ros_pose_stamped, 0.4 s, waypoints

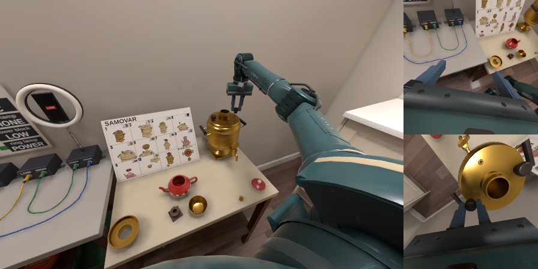R 535 -537 281, 0 0 -100, 56 83 0, 25. L 389 353 316, 53 -48 -70, -67 -74 0, 110. Base. Camera 103 -48 570, 68 -44 -58, -55 -84 0
right_pose: {position: {x: 0.5352, y: -0.5370, z: 0.2813}, orientation: {x: 0.291, y: 0.957, z: -0.001, w: 0.002}}
right_gripper: {position: 0.0250}
left_pose: {position: {x: 0.3887, y: 0.3526, z: 0.3164}, orientation: {x: 0.859, y: -0.331, z: 0.365, w: 0.139}}
left_gripper: {position: 0.1100}
base: {forward: 0.0000, left: 0.0000, turn_left: 0.000}

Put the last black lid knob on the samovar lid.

right_pose: {position: {x: 0.5357, y: -0.5325, z: 0.2773}, orientation: {x: 0.291, y: 0.957, z: -0.001, w: 0.002}}
right_gripper: {position: 0.0171}
left_pose: {position: {x: 0.3888, y: 0.3523, z: 0.3162}, orientation: {x: 0.858, y: -0.333, z: 0.366, w: 0.139}}
base: {forward: -0.0003, left: 0.0003, turn_left: 0.000}
